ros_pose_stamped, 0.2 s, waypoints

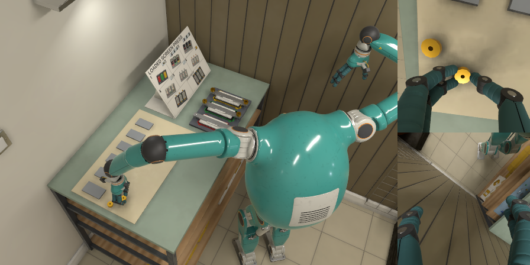R 267 -350 1153, 0 0 -100, 0 100 0, 126, tips 0 -75 146, 12 74 147, -12 74 147. L 108 709 826, -1 -1 -100, 84 -55 0, 17, tips 0 18 145, 12 -17 147, -12 -16 146. Base. Camera -711 571 2262, 60 -15 -79, -23 -97 0
right_pose: {position: {x: 0.2673, y: -0.3497, z: 1.1529}, orientation: {x: 0.000, y: 1.000, z: -0.001, w: 0.000}}
right_gripper: {position: 0.1261}
right_thumb: {thumb_x: 0.0000, thumb_y: -0.0749, thumb_z: 0.1456}
right_index: {index_x: 0.0115, index_y: 0.0736, index_z: 0.1467}
right_middle: {middle_x: -0.0115, middle_y: 0.0736, middle_z: 0.1467}
left_pose: {position: {x: 0.1078, y: 0.7091, z: 0.8255}, orientation: {x: 0.880, y: 0.475, z: -0.005, w: 0.005}}
left_gripper: {position: 0.0172}
left_thumb: {thumb_x: 0.0000, thumb_y: 0.0177, thumb_z: 0.1451}
left_index: {index_x: 0.0115, index_y: -0.0175, index_z: 0.1468}
left_middle: {middle_x: -0.0115, middle_y: -0.0157, middle_z: 0.1464}
base: {forward: 0.0000, left: 0.0000, turn_left: 0.000}

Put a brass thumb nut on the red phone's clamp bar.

right_pose: {position: {x: 0.2668, y: -0.3503, z: 1.1527}, orientation: {x: 0.000, y: 1.000, z: 0.000, w: 0.000}}
left_pose: {position: {x: 0.1078, y: 0.7091, z: 0.8395}, orientation: {x: 0.882, y: 0.471, z: -0.001, w: 0.008}}
left_gripper: {position: 0.0025}
left_thumb: {thumb_x: 0.0000, thumb_y: 0.0114, thumb_z: 0.1428}
left_index: {index_x: 0.0115, index_y: -0.0121, index_z: 0.1451}
left_middle: {middle_x: -0.0115, middle_y: -0.0120, middle_z: 0.1451}
base: {forward: 0.0000, left: -0.0001, turn_left: 0.000}
